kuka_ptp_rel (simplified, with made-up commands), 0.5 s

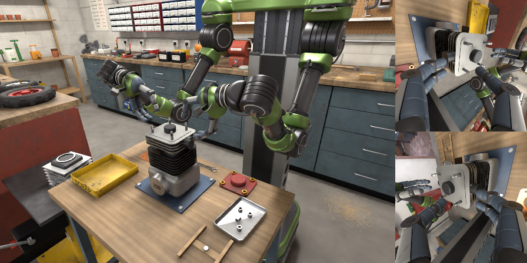R joints 20 31 104 98 -109 135, 547 -186 269, 0 67 -74, 0 -74 -67, 54, tips 0 -36 145, 12 35 146, -12 35 146. L joints -3 28 110 82 -94 138, 547 -5 269, 0 -67 -74, 0 -74 67, 53, tips 0 36 146, 12 -35 147, -12 -34 147. Torso joints 494. Base. Camera 1027 395 549, -70 -56 -44, -61 79 -4

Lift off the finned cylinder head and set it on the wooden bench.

R: PTP_REL {A1 -0.02, A2 0.88, A3 0.42, A4 0.44, A5 0.20, A6 1.36}
R: GRIP(54.3)
L: PTP_REL {A1 -0.10, A2 1.00, A3 0.34, A4 0.02, A5 -0.11, A6 1.33}
SET_torso({t1 -40.5})
